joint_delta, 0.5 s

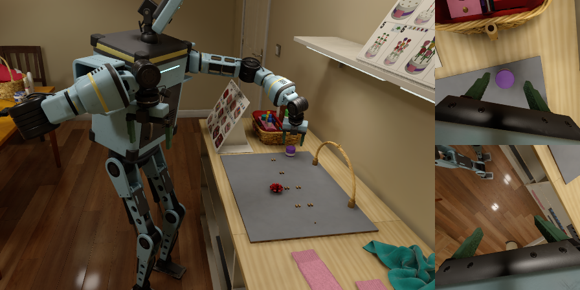R joints 97 81 -62 132 -75 107 -47, 297 -364 1140, 0 0 -100, 99 17 0, 110. L joints 97 33 -109 58 86 -78 -51, 579 364 903, -4 25 -97, 98 17 0, 72. Torso joints 500. Base. Camera 866 -1081 1576, -39 81 -44, 90 44 3

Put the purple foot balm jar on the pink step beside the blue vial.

L492496479499506524503500 B500500500
